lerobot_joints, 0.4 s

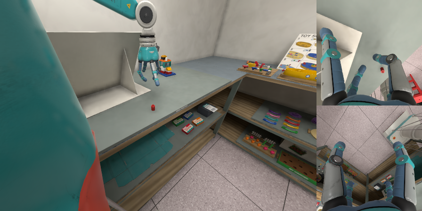R joints 72 73 -47 98 -83 107 133, 457 -360 299, 0 0 -100, 1 100 0, 126, tips 0 -73 123, 72 0 123, 0 72 123, -72 0 123. L joints 63 92 -80 111 -89 67 17, 389 455 106, 1 0 -100, 96 -27 1, 26, tips 0 20 123, 92 0 112, 0 -20 123, -92 0 112. Torso joints 463. Base. Head 52 34. Camera 133 69 274, 51 65 -57, 78 -62 0
{"right_j1.pos": 72.3, "right_j2.pos": 72.8, "right_j3.pos": -46.8, "right_j4.pos": 98.5, "right_j5.pos": -83.2, "right_j6.pos": 107.5, "right_j7.pos": 133.4, "right_grip.pos": 100, "right_thumb_x.pos": 0.0, "right_thumb_y.pos": -72.6, "right_thumb_z.pos": 123.2, "right_index_x.pos": 72.4, "right_index_y.pos": 0.0, "right_index_z.pos": 123.3, "right_middle_x.pos": 0.0, "right_middle_y.pos": 72.5, "right_middle_z.pos": 123.2, "right_ring_x.pos": -72.5, "right_ring_y.pos": 0.0, "right_ring_z.pos": 123.2, "left_j1.pos": 63.1, "left_j2.pos": 91.6, "left_j3.pos": -79.8, "left_j4.pos": 110.6, "left_j5.pos": -88.9, "left_j6.pos": 66.5, "left_j7.pos": 17.5, "left_grip.pos": 21, "left_thumb_x.pos": 0.0, "left_thumb_y.pos": 20.0, "left_thumb_z.pos": 123.2, "left_index_x.pos": 92.3, "left_index_y.pos": 0.0, "left_index_z.pos": 112.0, "left_middle_x.pos": 0.0, "left_middle_y.pos": -19.8, "left_middle_z.pos": 123.1, "left_ring_x.pos": -92.3, "left_ring_y.pos": 0.0, "left_ring_z.pos": 111.9, "t1.pos": 463.1, "forward.pos": 0.0, "left.pos": 0.0, "turn_left.pos": 0.0, "pan.pos": 51.6, "tilt.pos": 34.5}

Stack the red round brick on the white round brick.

{"right_j1.pos": 72.2, "right_j2.pos": 72.8, "right_j3.pos": -46.8, "right_j4.pos": 98.5, "right_j5.pos": -83.2, "right_j6.pos": 107.5, "right_j7.pos": 133.4, "right_grip.pos": 100, "right_thumb_x.pos": 0.0, "right_thumb_y.pos": -72.5, "right_thumb_z.pos": 123.2, "right_index_x.pos": 72.3, "right_index_y.pos": 0.0, "right_index_z.pos": 123.3, "right_middle_x.pos": 0.0, "right_middle_y.pos": 72.3, "right_middle_z.pos": 123.3, "right_ring_x.pos": -72.3, "right_ring_y.pos": 0.0, "right_ring_z.pos": 123.3, "left_j1.pos": 62.7, "left_j2.pos": 91.4, "left_j3.pos": -79.9, "left_j4.pos": 112.7, "left_j5.pos": -90.2, "left_j6.pos": 66.1, "left_j7.pos": 19.9, "left_grip.pos": 21, "left_thumb_x.pos": 0.0, "left_thumb_y.pos": 20.5, "left_thumb_z.pos": 123.2, "left_index_x.pos": 95.4, "left_index_y.pos": 0.0, "left_index_z.pos": 109.0, "left_middle_x.pos": 0.0, "left_middle_y.pos": -19.9, "left_middle_z.pos": 123.0, "left_ring_x.pos": -95.4, "left_ring_y.pos": 0.0, "left_ring_z.pos": 109.0, "t1.pos": 463.2, "forward.pos": 0.0, "left.pos": 0.0, "turn_left.pos": 0.0, "pan.pos": 51.5, "tilt.pos": 34.5}
